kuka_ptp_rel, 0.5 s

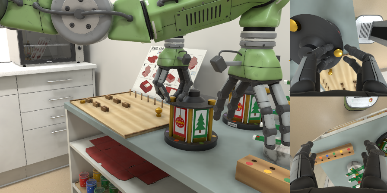R joints 18 -17 86 38 130 135 21, 483 -332 176, 0 0 -100, 0 100 0, 126, tips 18 -74 147, 18 74 147, -18 74 147, -18 -74 147. L joints -27 -11 93 12 40 -117 65, 479 -7 155, -1 0 -100, -100 2 1, 27, tips 18 22 147, 18 -21 147, -18 -21 146, -18 21 147. Torso joints 820. Base. Camera 135 -702 353, 33 91 -25, 94 -34 1

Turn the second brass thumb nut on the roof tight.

R: PTP_REL {A1 0.01, A2 -0.06, A3 0.05, A4 0.03, A5 0.00, A6 0.01, A7 -0.02}
L: PTP_REL {A1 -0.22, A2 -1.69, A3 2.71, A4 -1.55, A5 -0.77, A6 0.81, A7 57.74}
L: GRIP(26.8)
